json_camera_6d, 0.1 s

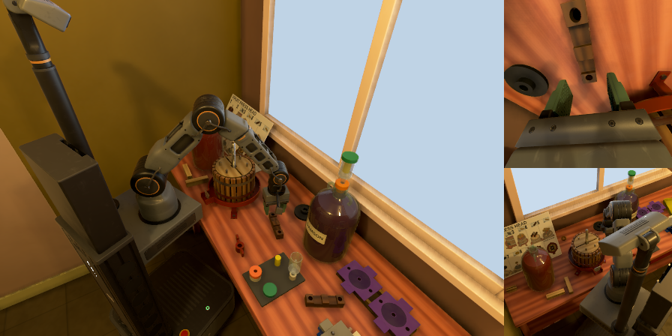R 92 167 1094, -2 79 61, -98 12 -18, 58. Base. Camera 874, 2 -79 -61
{"arm": {"position": [0.092, 0.167, 1.094], "rotation": [0.214, 0.601, -0.770, -0.977, 0.117, -0.180], "gripper": 0.058}, "base": [0.000, 0.000, 0.000]}

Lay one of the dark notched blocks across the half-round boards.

{"arm": {"position": [0.092, 0.170, 1.097], "rotation": [0.215, 0.601, -0.770, -0.977, 0.117, -0.180], "gripper": 0.058}, "base": [0.000, 0.000, -0.001]}
